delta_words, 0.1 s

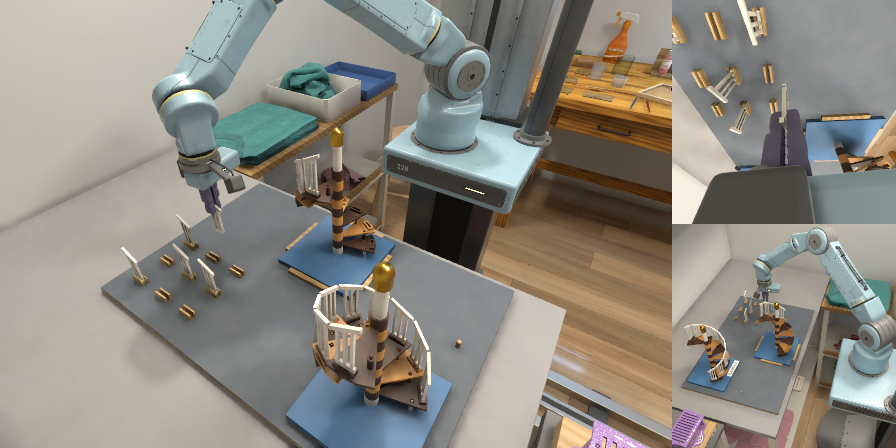R -241 428 579, 0 100 -1, 45 1 89, 3. Base. Camera 566, -1 64 77, 100 1 0

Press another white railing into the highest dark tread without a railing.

R right 33 up 33 away 24 ccw 9 close 3
